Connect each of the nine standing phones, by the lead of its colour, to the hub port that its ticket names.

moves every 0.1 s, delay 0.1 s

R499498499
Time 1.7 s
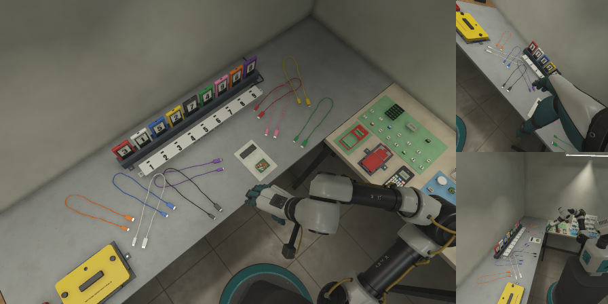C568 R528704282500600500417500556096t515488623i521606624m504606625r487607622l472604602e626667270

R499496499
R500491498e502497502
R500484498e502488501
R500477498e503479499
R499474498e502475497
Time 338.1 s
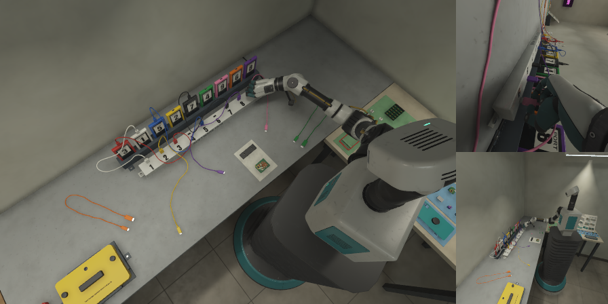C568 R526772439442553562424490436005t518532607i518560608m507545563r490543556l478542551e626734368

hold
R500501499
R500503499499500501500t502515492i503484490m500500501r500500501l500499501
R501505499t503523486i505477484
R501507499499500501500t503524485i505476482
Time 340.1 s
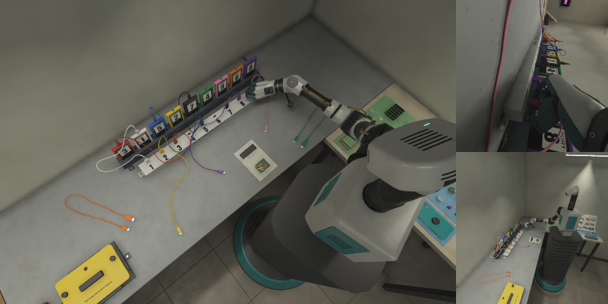C568 R527776439440552561424487436006t515532606i518562609m507545562r490543556l478542551e624735368

R499492499502500499500t501496500m500499507r500497503l501497503
R499490499502500499500t502499500i500502499m500498507r500498506l500499504
R500490498503501499500m500499507r500499504l500499503
R500491499503501499500m499500505r500500503l500499506
R500491499503500500500r500500502
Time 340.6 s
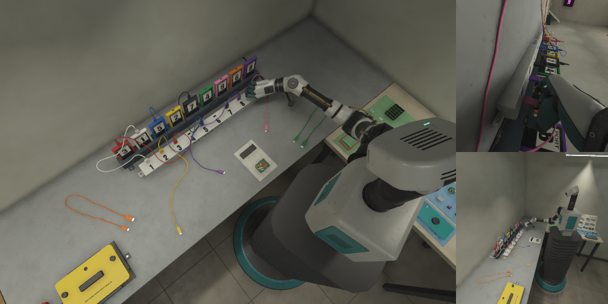C568 R527773439442551564423491437012t517528606i518567608m507543571r490540561l478540555e626734368

R500490500503500500500i500499500m500501502r500500502
R500490499503501499500r500500502
R500491499r500500502
R500492499502501499500m500500501r500500502
R499494499r500500502
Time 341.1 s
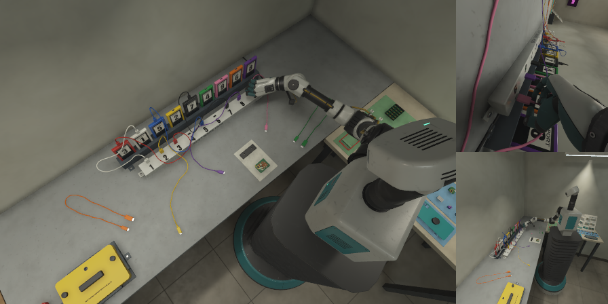C568 R527769439443548566423494437012t517528606i518566608m507544574r490540564l479539559e628734367

R499496499
hold
hold
hold
R499499499500500499500t500505500i500495500
hold
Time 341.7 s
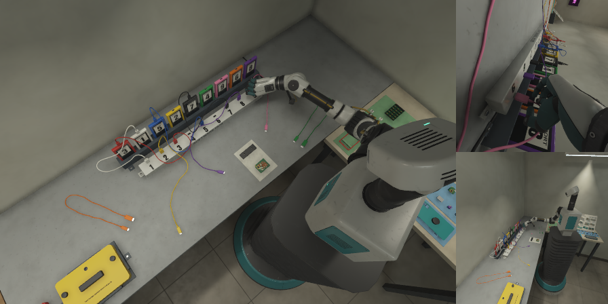C568 R527768440443548567422496437011t517528606i518566608m506543574r490540566l479539559e628734367

R499499499500500499500t501504500i501495500
R500499499t501502500i501495500
R500499499i501495500
Rt500498500i500495500
Rt499496500i500495500
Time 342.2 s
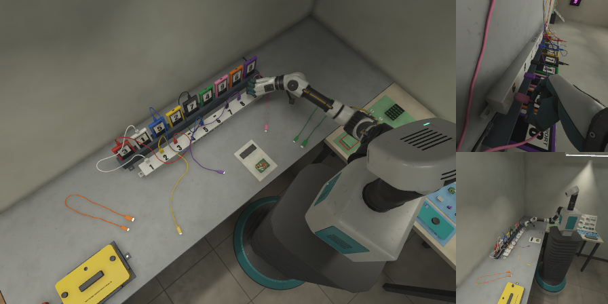C568 R527768440444549567422496437002t518533607i519558608m506543574r490540566l479539559e627734367

Rt500496500i501495500
Rt500501500i500499499
Rt500505499i500498498m500500499r500500499l500500499
Rt501508498i501496497m500500497r500500497l501500497
Rt501507497i501495497
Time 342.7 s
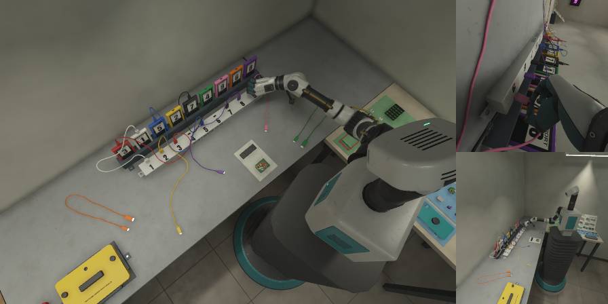C568 R527768440444549567422496437000t518533606i519553607m506543574r490540565l478539559e627734367

Rt501506498i501495498m500500497r500500497l501501497
Rt500505498m500500497r500500497l501501497
R499499499501500500500t500505498i501495498m500500497
R499499498503500499500m500500497r500500497l500500498
R499499498503500498500i501494497m500500497r499500497l500500498
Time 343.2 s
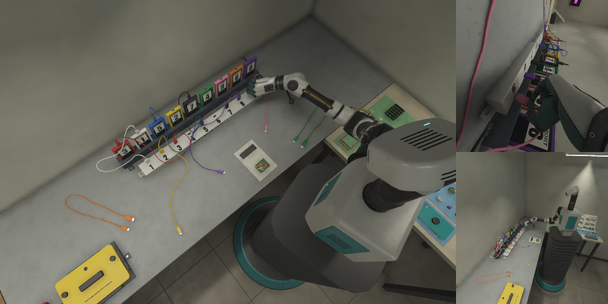C568 R527768440444548567422497437000t518536606i520552607m507544569r491540561l480540554e627734367

R500501498t501506498m500500497l500500498
R500503499m500500497r500501498l500501498
R500506499m500500497r500501498
R500508499
R500511499
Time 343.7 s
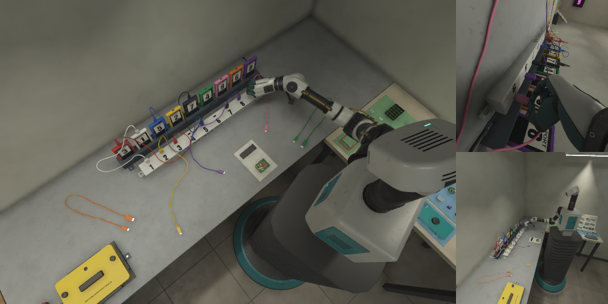C568 R526768439444547568422499437000t518536606i520552608m507544564r490541557l479541552e627735366

R501513499t501506497m500501499r500501499l500501499
R501514500
R501512501
R502513501i501493497r499502499
hold
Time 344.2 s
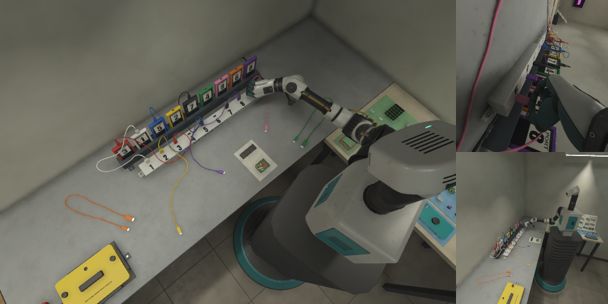C568 R526769439444546569422499437000t517537605i519553607m507545563r490542556l478542551e626736366

hold
R501506500500500499500t501505498
R500500499500500500500t501501500i500498499m500500502r500499502l500499501
R499499499t500494501i498508500m500499507r500498506l501498505
R499499499501500500500t500489502i498515500m500500508r500499506l501498508
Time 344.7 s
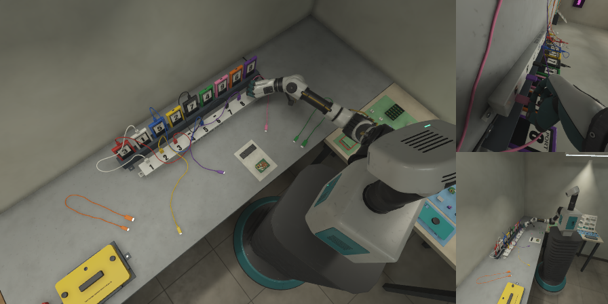C568 R526769439444547568422499437000t517537606i519553607m507545564r490542557l478541551e626735366

Rt500488501i498516501m500499507r500498508
R500498497t500490501i498511500m500500505r500499505
R501496496t500497500i499504500l500500502
R503494495i499500500
R508491490i500499500r500500501
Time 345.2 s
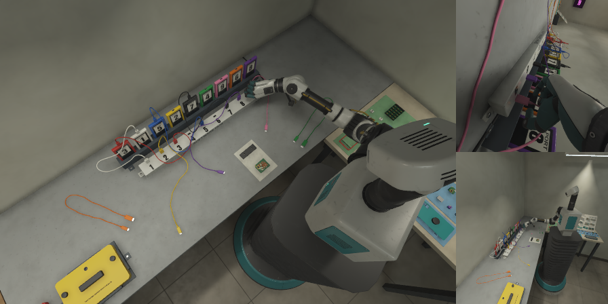C568 R526769438444546569422500437017t517524607i517570607m507544574r490540565l479539559e627736365

R512489484
R514487481
R513487482
R508491488
hold
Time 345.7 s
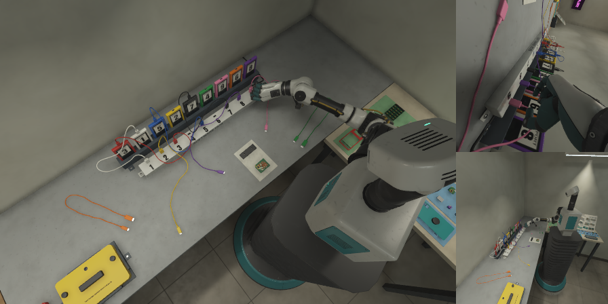C568 R533764431444546569422500437016t517525607i517569608m507544574r490540566l479539560e639731365

hold
hold
hold
R503492494497500499500t500504499i500495500
R507487489493500497500
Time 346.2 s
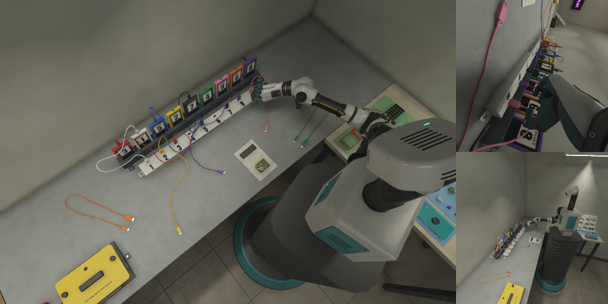C568 R533764430444547568422499437016t517525607i517569608m507544574r490540566l479539560e640730365

R509488484486503494500
R509493482478506492500t500502500i500497500
R508498481473510491500t500502500
R508504482472512491500i500499500
R507507482472514491500t500500499i500498499
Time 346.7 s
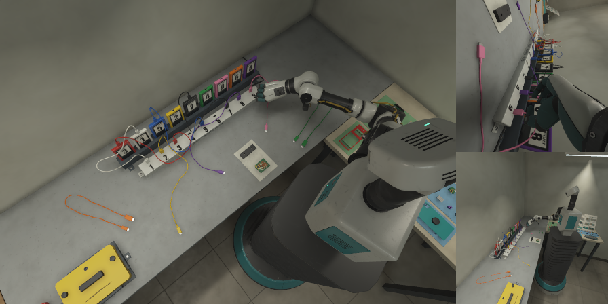C568 R539761421457574553416489447008t517530606i518563608m507544574r490540566l479539560e646723368

R507507482472515491500t501502499i501496498m500500498r500500498l500500498
R507507482473516491500t501500500i500499500m499500500r501500500l501500500
R507507482474517491500t500501501i500501501r500500501
R507508483475518490500m500500502r500500501l500500501
R507510484475519490500
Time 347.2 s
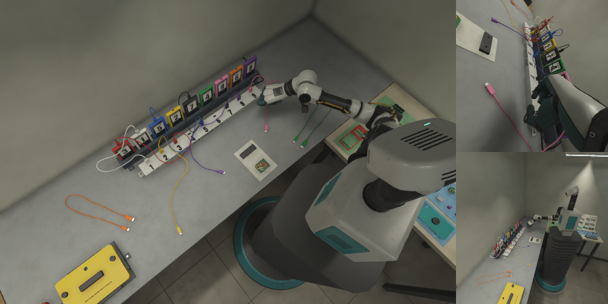C568 R544767411482597519403485481007t518531606i518562608m506544573r490540566l479539559e644725368

R507515485477520491500
R506519488481518492500
R503522492486514494500
R501520496492509496500
R500513498
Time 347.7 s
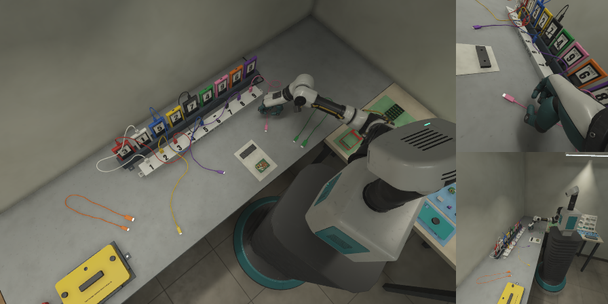C568 R548778404497599487401499515007t517531606i518563608m506544574r490540566l478539560e638733363

R500504498499501499500
hold
hold
R499499500
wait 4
R500499500
hold
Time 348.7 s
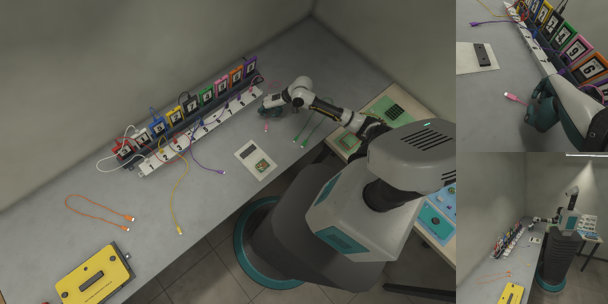C568 R548779404497599486401500516007t517531606i518563608m506544574r490540566l478539560e638734362

hold
hold
R498504495
R497509490
R496513488
R496513488501500499500
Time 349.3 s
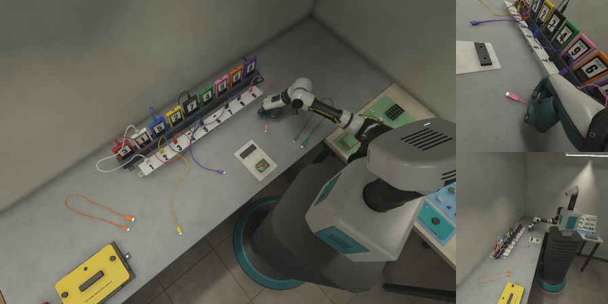C568 R547781402497599486401500516007t517531606i518563608m506544574r490540566l478539560e637735360

R497512489
R498510491
R498507495
R499504498
R499501499
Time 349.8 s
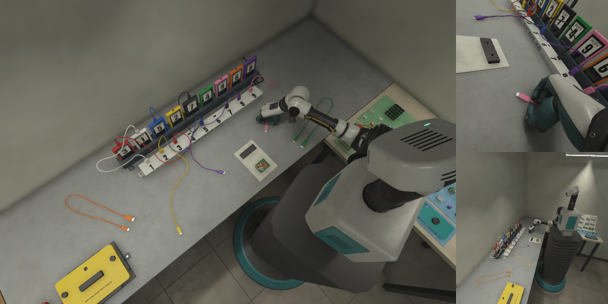C568 R546788398498599487401500516007t517531606i518563608m506544574r490540566l478539560e634740353

hold
Rt500499500
Ri499501500
Rt500499501
Rt500504501i500496501
hold
Rt500504500
Rt500503500i500495500
Ri501495500
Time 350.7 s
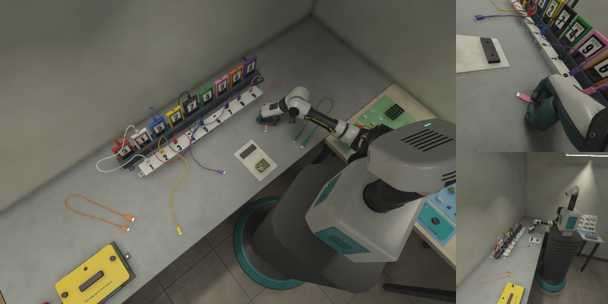C568 R546788398498599487401500516002t517535606i518559608m506544574r490540566l478539560e634741353

Rt500497500
Ri500495500
Rt500502498i500497498m500500499
Rt502514493i503489492m500500497r500500498l501500498
Rt503523487i504482486r500500497
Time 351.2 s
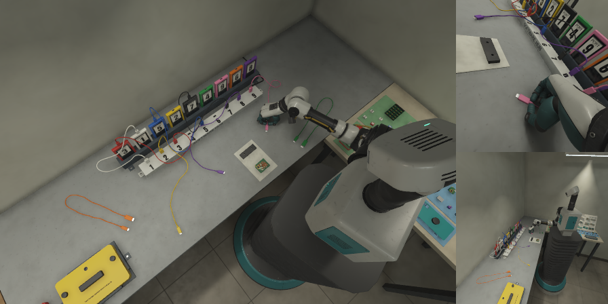C568 R546788398498599487401500516000t517534606i519553607m507544574r490540566l478539560e633741353

Rt503520488i504483488m500500497l501500497
Rt503520488m500500497r500500497
Rt503521487i504482487m500500497r500500497l500500498
Rt503522486i504481486m500500497l500500498
R499499500t504522485i505480485m500500497r500500497l500500498
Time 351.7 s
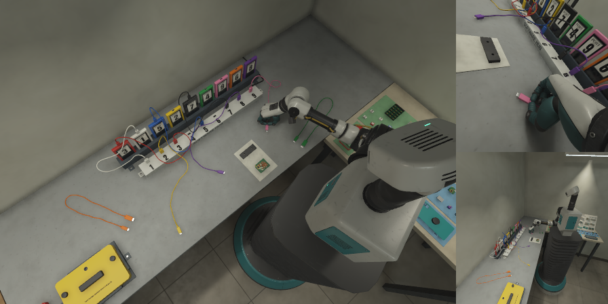C568 R546788398498599487401500516000t517538605i519552607m507544569r490540562l479539556e634741353

R499497500t504523484i505479484m500500497l501501498
R499493500
R499488501t503521486i504481486m500500497r500501497l500501498
R500484504t503517489i504484489m500500497l500500498
R501481508t502513492i503488492r500501497l500500498
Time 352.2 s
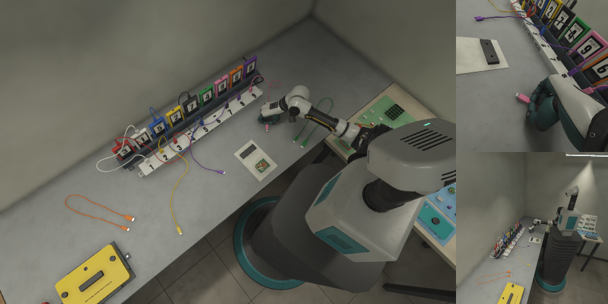C568 R546786398498599487401500516000t517538606i519552608m507544565r490540559l479540553e634740354

R501482509t502513493m500501498l500501498
R500485509r499501499
R500490507
hold
Rr500502500
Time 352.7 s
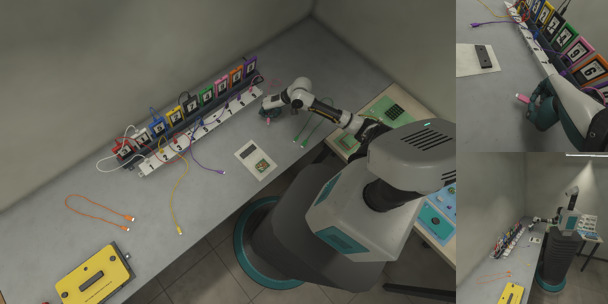C568 R547778403498599487401500516000t517538606i519552608m507545562r490541556l478542551e637735361

hold
hold
R494489505505496503500
R487479512512492506500
R481469518518488509500
R478465521523485511500
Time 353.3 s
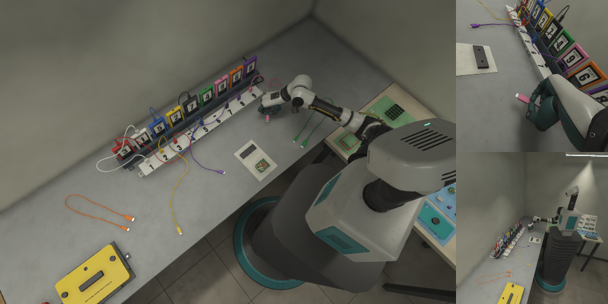C568 R544774406494600494401495510000t517538607i519552608m507545562r490543556l478542551e636734363

R478464522526484511500t501511494i502490494m500500501l500500501
R478467522527485511500i502491494m500500502r500499501
R479470520527486510500i502490494m500499503r500499502l501499502
R480471519528486509500i502490493m500499503r500499502l501499502
R480470518528487509500t502512493i502489492r500500502l501499502
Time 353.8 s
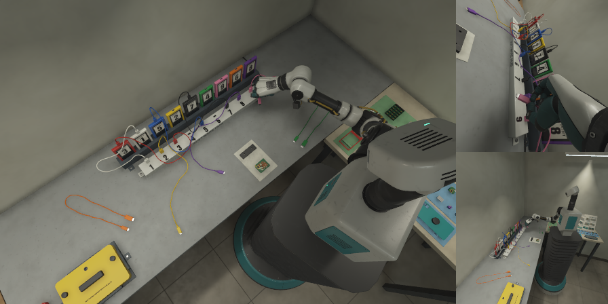C568 R533757419472590534405479477000t517538607i519552608m507545564r490542557l478541552e634732367

R480469519529488509500t502513493i502488492m500500502r500500502l500500502
R480468518530489509500
R479467518530491510500t502514492i502487491
R476467516530493511500m500501498r500500498l500501498
R474470514529495511500m500500497
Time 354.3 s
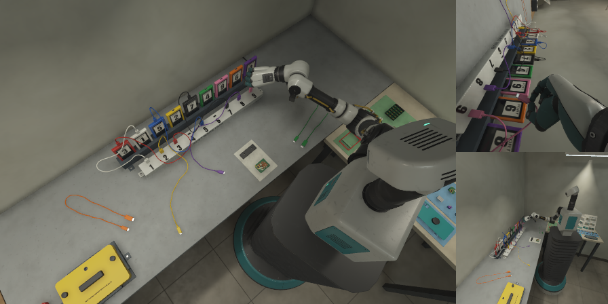C568 R520738431448552567417486446000t517538607i520552608m507544567r490542560l478541554e626733368

R469479510528496511500r500501497
R464489505524498510500m500500498l500500499
R459501498518499508500
R456509492512499506500
R464511491506499503500
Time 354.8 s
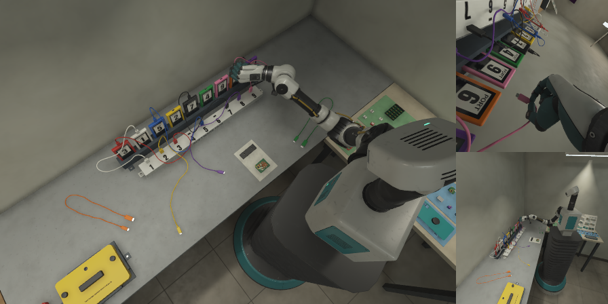C568 R504730436439513578421496439000t517538607i519552608m507544563r490543557l478541552e610741362

R475508493502499501500t502516490i503485489r500500499
R488504496i503486490m500501499l500501499
Rt502513492i503488491
R500499498
hold
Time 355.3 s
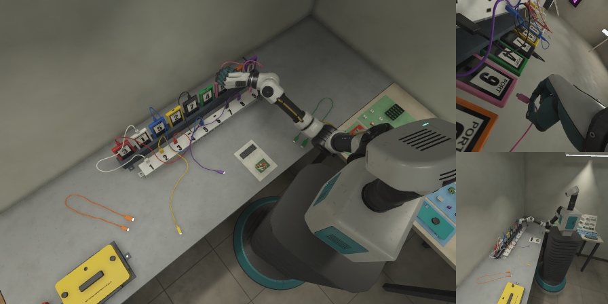C568 R492734433438508578422497438000t517538607i519552608m507545563r490543556l478542551e597743357

R500498498
hold
hold
R501498498
R502498498
hold
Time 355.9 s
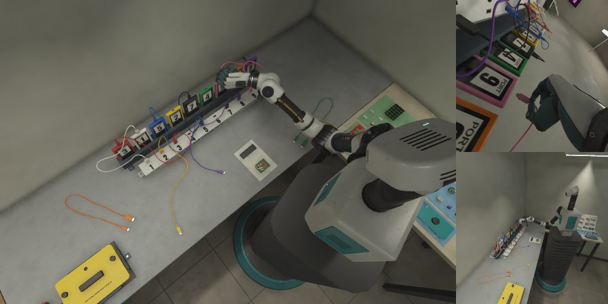C568 R492734433438508578422497438000t517538607i519552608m507546562r490543556l478542551e598744357

hold
hold
R499501499501499499500
R498505499502499497500
R499505499
R500503499
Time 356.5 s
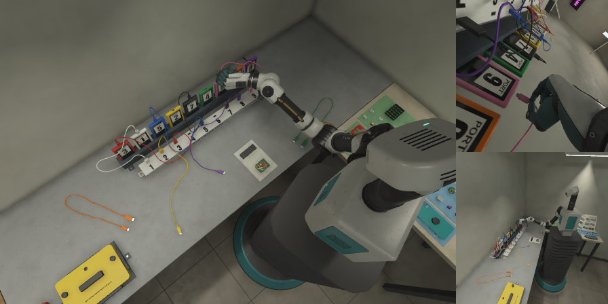C568 R492736433437508577422499437000t517538607i519552608m507546562r490543556l478542551e598743357

R500503499
R500503498
hold
Rt502516491i503485490
Rt503519488i504483487
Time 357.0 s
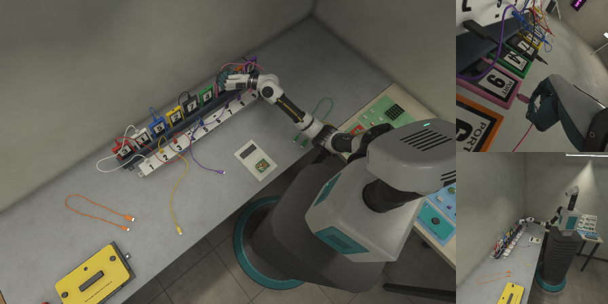C568 R492737433437508577422500437000t517538607i519552608m507546562r490543556l478542551e598744357

Rt503521486i504481485
Rt504523484i505479483
R500502499t505526480i506476479
R500503499
R500505498
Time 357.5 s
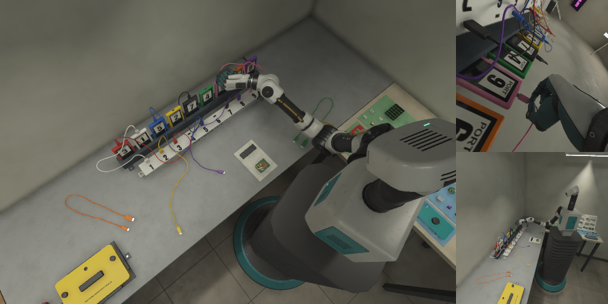C568 R492737433437508577422500437000t517538607i519552609m507546562r490543556l478542551e598744357

R500507498
R500510498
R500513499
R499514499
R500515499
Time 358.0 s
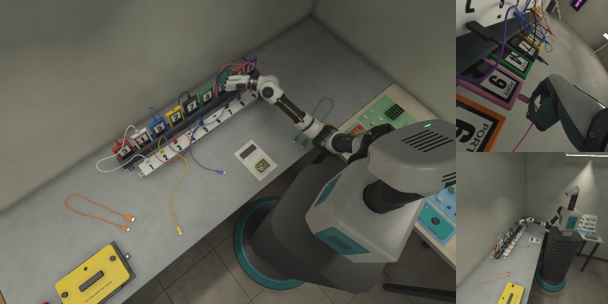C568 R492739433437507577422500437000t517539607i519552609m507546562r490543556l478542551e598744357

R500514499
R500515498
hold
R499515499
hold
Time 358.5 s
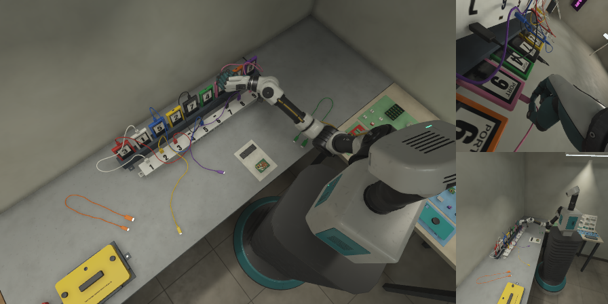C568 R492739433437506578422499437000t516539607i519552609m507546562r490543556l478542551e598744357

hold
hold
R500506498499500499500t506523483i506478481m500499501r499500501l501499501
R500499498500500500500t504512492i503491490m500500502r500498503
R499498499t502496498i500507497m500499506r500498505l501497505
R499498499t501490501i498513499m499499507r500498508l501498508
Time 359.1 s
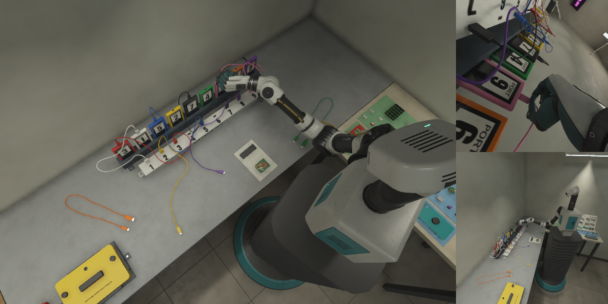C568 R492739433437507578422499437000t516539606i519553608m507545564r490542558l478541552e598744357

Rt501488502i498513500r500499507
R501498497t500491502
R502497496t500497500i500502501m500500502r500500502
R504497493t500500499m500500504
R509497487t500501499i500499500
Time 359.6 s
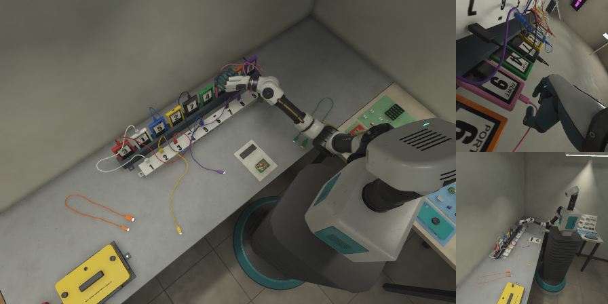C568 R493739433437506578422499437012t517528607i517566608m506544571r490540566l479539559e598744356

R514497482m500500503
R517497479
R515496480
R510497486
hold
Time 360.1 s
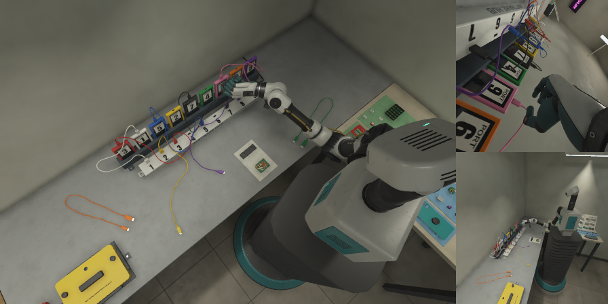C568 R500738424437506578422499437011t518529606i517566608m506544574r490540566l479539559e607747351

hold
hold
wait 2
R499499499
hold
R499499499
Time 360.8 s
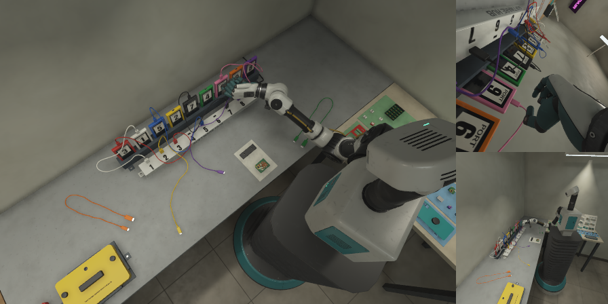C568 R500738424437506578422499437011t518529606i517566608m506544574r490540566l479539559e608747350

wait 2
R507504492498499500500t500501500i500498500
R516510484495498498500t500506498i501494498m500500498r500500498l500500499
R526515476490496495500t500502499i500497499m500500499r499500500l500499500
R531516471486494491500t500508497i501493497m500500498r500500498l500500498
R529517472482493487500t500500501i500499500m500500501r500500501l500500501
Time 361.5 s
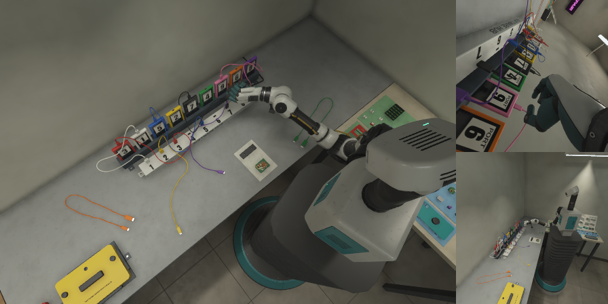C568 R506743418435514575424497435005t518532605i518562607m506543573r490540565l479539559e616747349

R523515477480493484500t501504499i501495498m500500499r500501498l500501498
R518515482478493482500t500496502i499504502m500500502r500500502l500500501
R514514485478494482500
R512512487479494482500i499504502r500500502
R513511487479494482500
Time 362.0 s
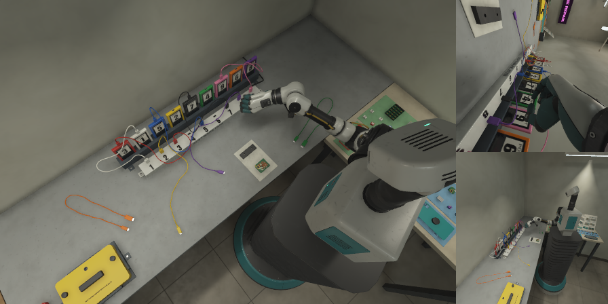C568 R518753406437556554431492428005t518533606i518562607m506543574r490540566l478539559e629741356

R515508488479494483500
R516506488481495484500
R514503491485496487500
R511501493490497491500
R506500496495499495500
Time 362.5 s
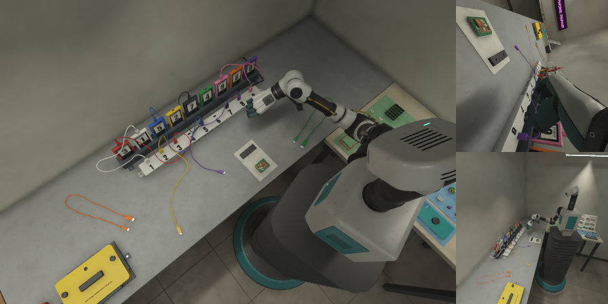C568 R527759399454586524434486426007t518531606i518563608m506543574r490540566l478539559e628735366

hold
R499498499499500500500
hold
R499499499
B501502505
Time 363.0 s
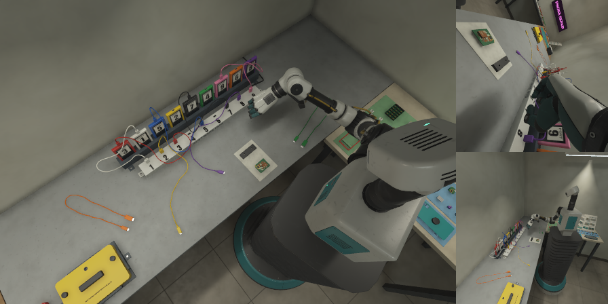C568 R528759398458589519435485426007t518531606i518563608m506543574r490540566l478539559e628734367

B503508518
B507516536
B509522550
B510526558
B511526560
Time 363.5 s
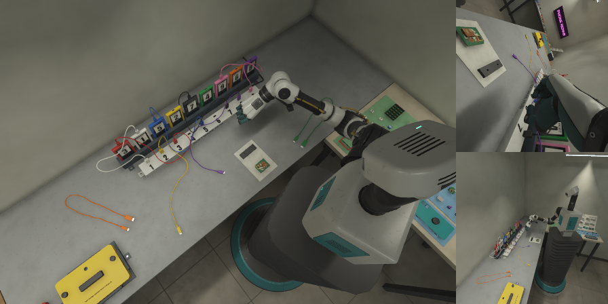C568 R512759389456588515442485420007t518531606i518563608m506543574r490540566l478539559e614734368

B510523554
B507518541
B504510523
B502504511
B504506516
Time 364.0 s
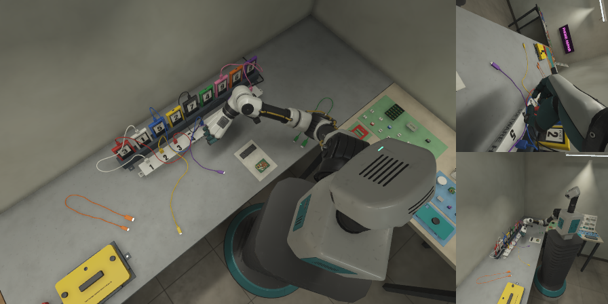C568 R483760368454589507457485411007t518531606i518563608m506543574r490540566l478539559e589733366

B509512533
B514519549
B517523557
B518524559
B516522555
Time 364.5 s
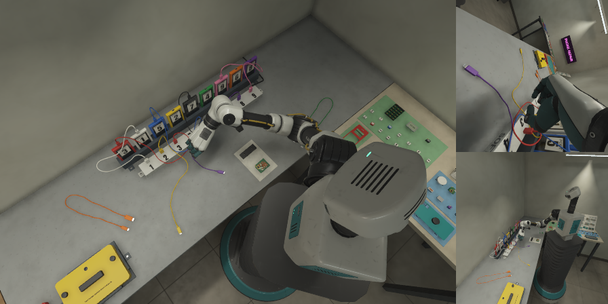C568 R463759351453588501470485406007t518531606i518563608m506543574r490540566l478539559e566734362

B512517542
B507510526
hold
hold
hold
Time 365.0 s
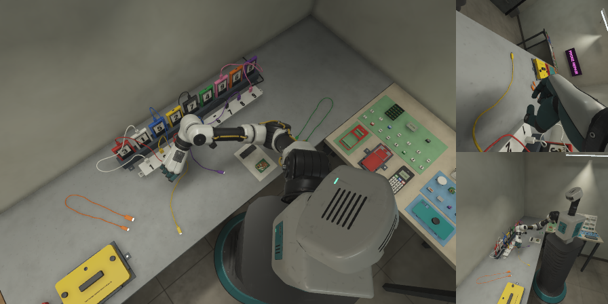C568 R445759331454589495483485403007t518531606i518563608m506543574r490540566l478539559e547733358

hold
hold
hold
hold
hold
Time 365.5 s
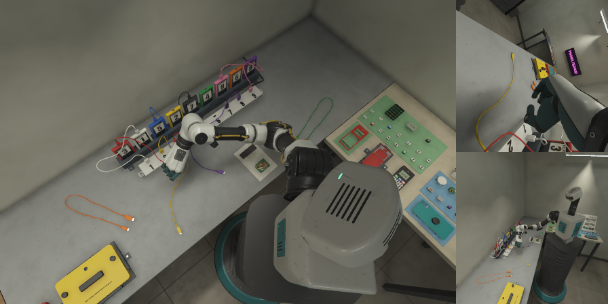C568 R446759331454589495482485403007t518531606i518563608m506543574r490540566l478539559e547734357

hold
R508507502500500495500
R517515504500501488500
R527522508500502481500
R535525512500502476500
